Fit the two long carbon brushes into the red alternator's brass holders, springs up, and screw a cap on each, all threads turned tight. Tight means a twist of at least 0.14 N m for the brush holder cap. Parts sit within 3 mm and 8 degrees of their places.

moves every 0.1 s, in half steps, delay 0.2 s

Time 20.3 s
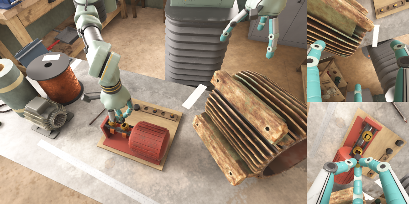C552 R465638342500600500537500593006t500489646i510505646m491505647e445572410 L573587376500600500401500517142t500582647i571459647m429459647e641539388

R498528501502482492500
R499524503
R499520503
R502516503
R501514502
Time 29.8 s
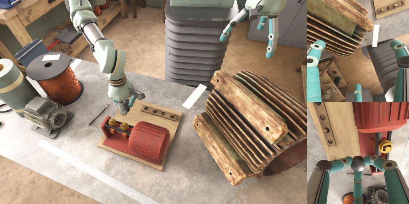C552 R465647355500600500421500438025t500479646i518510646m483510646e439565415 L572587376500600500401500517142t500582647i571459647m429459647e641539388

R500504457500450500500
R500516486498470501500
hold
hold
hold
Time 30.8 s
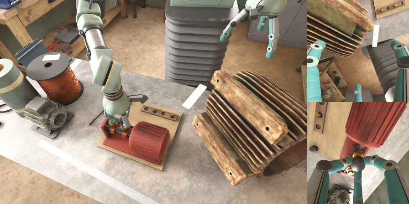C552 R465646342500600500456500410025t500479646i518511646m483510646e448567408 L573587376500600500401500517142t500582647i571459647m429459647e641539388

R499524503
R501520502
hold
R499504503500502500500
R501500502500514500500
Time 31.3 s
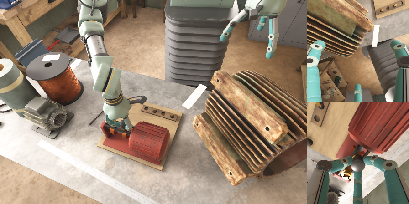C552 R465651342501600500468501405025t500479646i518510646m483509646e448570408 L573587376500600500401500517142t500582647i571459647m429459647e641539388

R501500502500532500500
R501500502500560500500t500515493i482488490m518490491
R501500502500586500500
R501500502501612502500
R501500502503632501500
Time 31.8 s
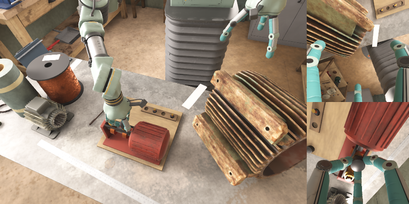C552 R465651342501600500450501413025t500479646i518510646m484510646e448571408 L573587376500600500401500517142t500582647i571459647m429459647e641539388

R501500502503644501500
R501500502500648500500
R501500502501650502500
R501500502501650502500
R500500500501650502500i481490490m518489490
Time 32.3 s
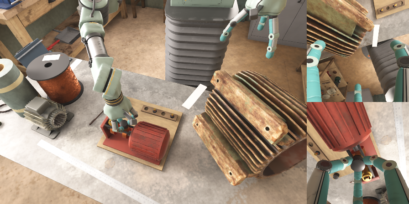C552 R465651342501600500400501500025t500479646i518510646m483510646e448572408 L573587376500600500401500517142t500582647i571459647m429459647e641539388

R500500500501650502500
R500500500500650500500
R500500500500650500500
R498500501500650500500
R498500501501650502500
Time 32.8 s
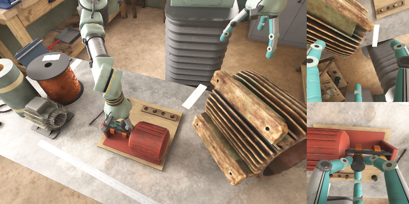C552 R465651342501600500451500587025t500480646i518511646m483510646e448573408 L573587376500600500401500517142t500582647i571459647m429459647e641539388

R498500501501650502500
R498500501501650502500
R499500503500650500500i482488489
R499500503500650500500
R499500503500650500500
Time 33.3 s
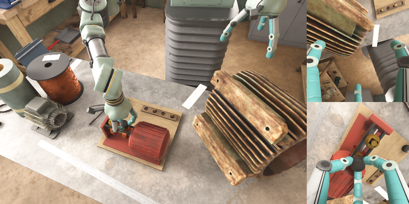C552 R465651342501600500542499591024t500480646i518511646m483510646e447575409 L573587376500600500401500517142t500582647i571459647m429459647e641539388

R499500503501650502500
R499500503501650502500
R499500503500650500500
R499500503500650500500
R501498504500650500500
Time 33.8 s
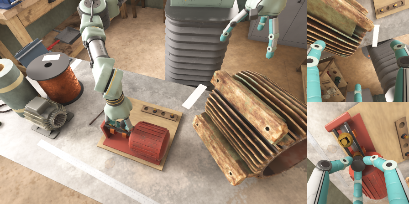C552 R465652342500600500600500508024t500480646i518510646m484510646e447577409 L573587376500600500401500517142t500582647i571459647m429459647e641539388

R501500504500652500500
R502500503500646500500
R502500503500626500500
R502498503500598500500
R502498503500560500500
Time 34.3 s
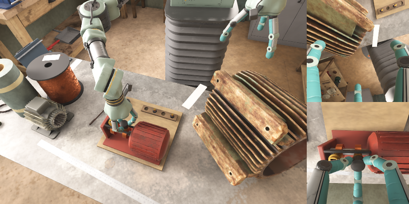C552 R465652342500600500549500413024t500479646i518510646m484510646e447581410 L572587376500600500401500517142t500582647i571459647m429459647e641539388

R502498503500530500500
hold
hold
hold
Rt500512495i486492493m513491493
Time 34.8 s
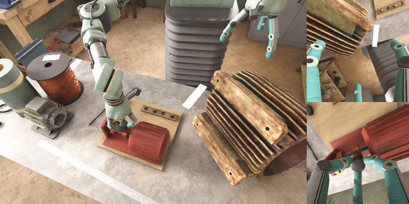C552 R465652342500600500524500403024t500479646i518510645m483510646e447581410 L572587376500600500401500517142t500582647i571459647m429459647e641539388

Rt500504498i495497498m505497498
Rt500499500i501500500m499500500
R501498502500498500500t500498500i502501500m499501500
R501496502500484500500t500497500i503501500m498502500
R501494502500464500500t500497500i503501500m498502500
R501490502500424500500i502501500
R499490503500390500500m497502500
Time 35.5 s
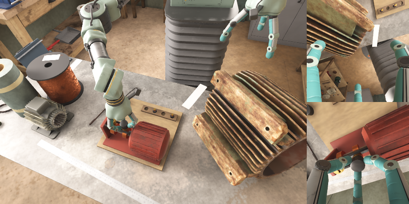C552 R465652342500600500525500403030t500476646i520511646m481511647e447581410 L573587376500600500401500517142t500582647i571459647m429459647e641539388

R499492503500364500500
R499496503500354500500t500499501i501501501
R502496503500350500500m499500500
R501496502500350500500m499500500
R502496503500350500500t500499500
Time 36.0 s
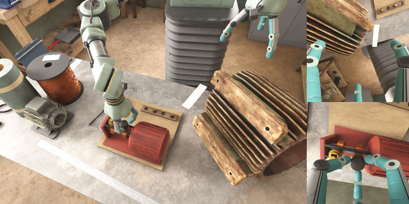C552 R465651342500600500584500445036t500474646i523512646m478513647e447579409 L573587376500600500401500517142t500582647i571459647m429459647e641539388

R501496502500350500500
R501496504500350500500
R501496504500350500500
R501496504500350500500
R499496503500350500500
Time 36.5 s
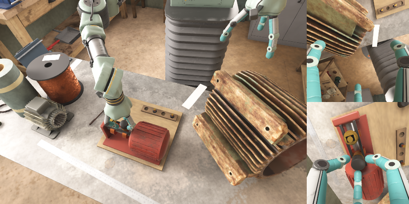C552 R465651342500600500588500547038t500473647i523513647m477513647e447576409 L573587376500600500401500517142t500582647i571459647m429459647e641539388

R501496502500350500500
R501498502500350500500
R502496503500350500500
R501496502500350500500
R501496502500350500500
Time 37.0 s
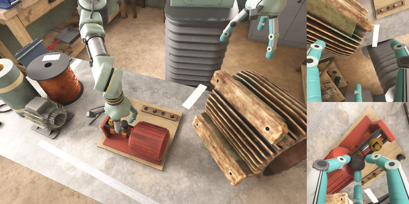C552 R465651342500600500490500600038t500473647i523513647m477513647e448573408 L573587376500600500401500517142t500582647i571459647m429459647e641539388

R499498503500350500500
R501498504500350500500
R501498504500354500500t500501500i499500500m501499500
R501500504500374500500t500505499i494497498m506497498
R501502502500402500500t500504500i497498500m503498500
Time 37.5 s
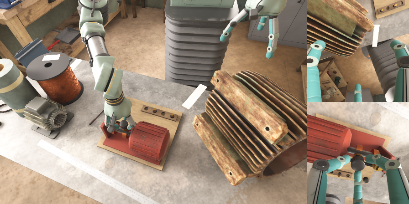C552 R465651342500600500408500539038t500473647i523513647m477513647e448571408 L573587376500600500401500517142t500582647i571459647m429459647e641539388

R501502502500440500500t500505500i496498500m504498500
Rt500504501i497498501m499501501
Rt500505500i496498500
R499498503499502498500t500501500i499500500m501499500
R499498503500520500500t500507497i492495496m510494496
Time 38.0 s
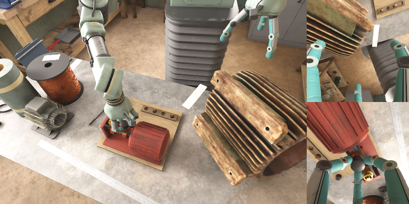C552 R465651342500600500401500485029t500478647i519511647m480512647e449571408 L573587376500600500401500517142t500582647i571459647m429459647e641539388

R498500504500544500500t500511494i487491492m516491492
R501498504500582500500t500512494i486492492m516491492
R499498503500614500500
R501496504500636500500t500512495i485493493m514490493
R499496503500644500500
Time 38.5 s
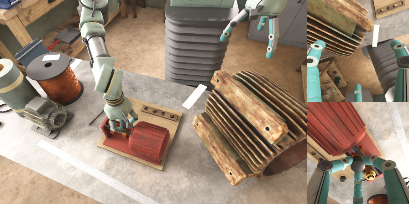C552 R465651342500600500401500513025t500480646i518509646m482512646e448571408 L573587376500600500401500517142t500582647i571459647m429459647e641539388

R501496504498646501500m515489492
R502498503500648500500t500513494i484493492
R502496503500648500500
R502496503500648500500t500514494i483492491m517488491
R502496503500648500500t500515493i481490490m518487490
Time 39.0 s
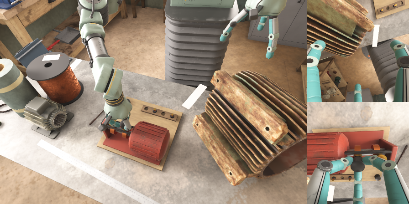C552 R465652342500600500459500591025t500480646i517510646m482511646e448573408 L573587376500600500401500517142t500582647i571459647m429459647e641539388

R502496503500648500500i480490489m519487489
R502496503500648500500t500516493
R503496501500646500500
R503496501500646500500
R503496501500648500500e506524498
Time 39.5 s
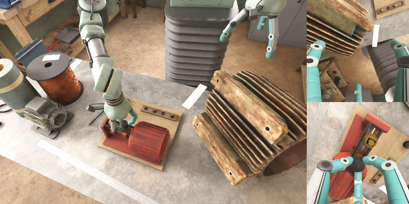C552 R465652342500600500559500580025t500480646i517510646m482511646e447575409 L572587376500600500401500517142t500582647i571459647m429459647e641539388

R503496501500648500500
R503496501500648500500
R501496502500648500500
R501496502500648500500i479491489m517486490
R500496500500648500500
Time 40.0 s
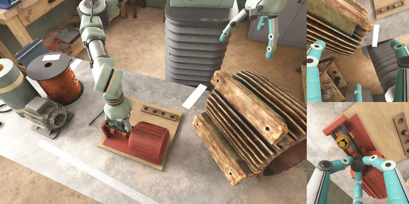C552 R465652342500600500600500499025t500480646i518509646m482511646e447578409 L572587376500600500401500517142t500582647i571459647m429459647e641539388

R500496500500644500500
R500496500498624501500
R500496500498598501500
R500496500500560500500
hold
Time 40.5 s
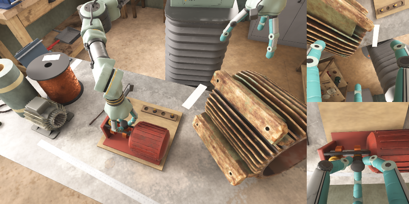C552 R465652342500600500545500411024t500480646i517510646m482510646e447582410 L573587376500600500401500517142t500582647i571459647m429459647e641539388

hold
R498496501
hold
hold
Rt500508496i490495495m510493495
Rt500499500i499500500m501500500
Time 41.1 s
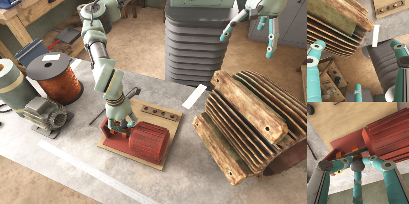C552 R465652342500600501527500404026t500478647i517510646m481510646e447582410 L573587376500600500401500517142t500582647i571459647m429459647e641539388

Rt500499500i501501500m499501500
R498496501498496501500t500498500i502502500m498501500
R499494503498484501500t500497500i502502500m497502500
R499492503498464501500t500496500i504503500m496502500
R501492504500426500500m498502500
R502492503500390500500m499501500
R502494503500366500500
R501496502500356500500
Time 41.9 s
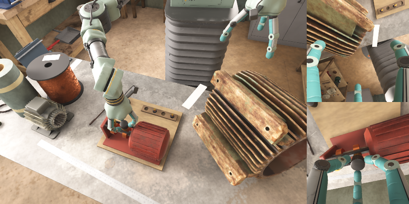C552 R465651342500600500550500413037t500473647i522513646m477513646e446580410 L572587376500600500401500517142t500582647i571459647m429459647e641539388

R501496502500352500500
R501496502500352500500
R501498504500352500500
R501498504500352500500
R499496503498352501500
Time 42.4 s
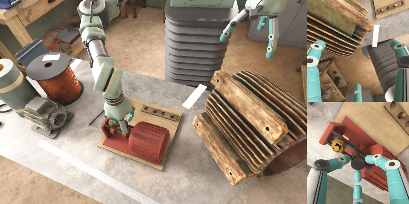C552 R465651342500600500600500498037t500473647i523513646m477513646e447577409 L573587376500600500401500517142t500582647i571459647m429459647e641539388

R501496502498352501500
R501496502498352501500
R502496503500352500500
R502498503500352500500
R502498503500352500500
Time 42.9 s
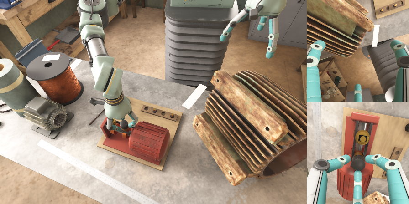C552 R465651342500600500551500586037t500473647i523513646m477513646e447575409 L573587376500600500401500517142t500582647i571459647m429459647e641539388

R501498504500352500500
R499496503498350501500
R499496503498350501500
R501496502498352501500
R502498503500352500500
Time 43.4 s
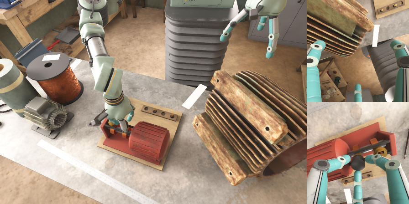C552 R465651342500600500450500587038t500473647i523513646m477513646e447572409 L573587376500600500401500517142t500582647i571459647m429459647e641539388

R502500503500356500500t500502499m501500500
R499502503501376502500t500505498i495497498m505497498
R499504503500402500500t500504500i497498500m503499500
R501502502500440500500t500504501i497498501m503498501
R499500503500470500500t500503501i498499501m498501501
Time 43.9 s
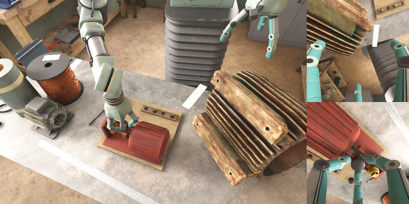C552 R465651342500600500400500505032t500476646i521512646m479512646e448571408 L573587376500600500401500517142t500582647i571459647m429459647e641539388

Rt500505500i496498500
R499498503500502500500t500500499i495497500
R499498503500520500500t500502499i498499499m502499499
R499498503500544500500t500509496i492495495m510494496
R501498504500582500500t500514494i486492492m516491493
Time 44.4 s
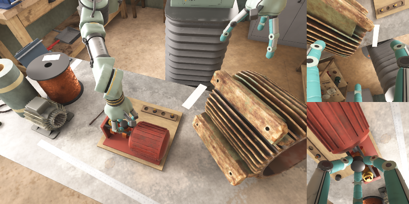C552 R465652342500600500401500486029t500478647i518510647m478512647e448571408 L573587376500600500401500517142t500582647i571459647m429459647e641539388

R501496504500614500500t500511496i488494494m512493495
R501496504500636500500t500512495i486493493m513492494
R499496503500644500500m512492494
R501496504500646500500
R501496504500648500500
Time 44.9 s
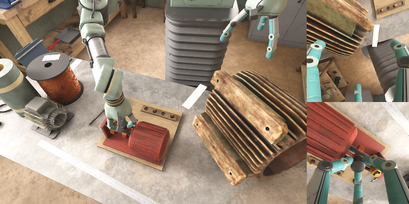C552 R465652342500600500409500542025t500480646i518510646m481511646e448572408 L573587376500600500401500517142t500582647i571459647m429459647e641539388

R502496503500648500500t500513494i484492492m514491493
R502496503500648500500t500512495i486493493m512492494
R502496503500648500500t500513494i484492492m514491493
R502496503500648500500t500512495m513491494
R502496503500648500500t500511495i486493493m512491494
